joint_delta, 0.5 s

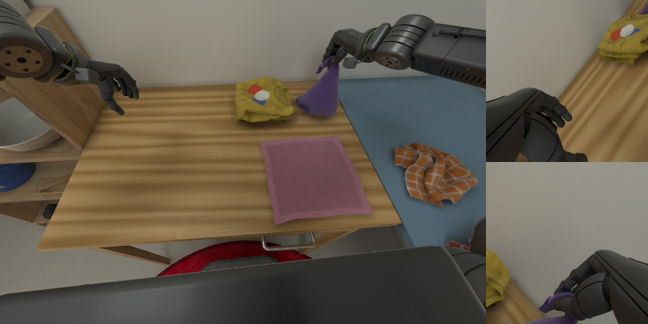R joints 119 66 -122 103 54 -28 53, 626 -299 971, 43 9 -90, 88 17 44, 0, tips 14 32 105, 19 43 106, 1 41 106, -11 38 102, -24 39 92. L joints 127 64 -118 119 83 -58 41, 499 226 972, 0 0 -100, -95 30 0, 44, tips 12 -11 104, 18 -68 106, 3 -68 105, -10 -68 102, -23 -70 92. Torso joints 605. Base. Head -6 57. Camera 123 -7 1265, 54 -5 -84, -10 -100 0

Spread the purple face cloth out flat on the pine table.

Rt502525488i497485493m502492496r500500500l500500500 L500500500500500500500501t500500500i500500500m500500500r500500500l500500500 B500500500 E500499
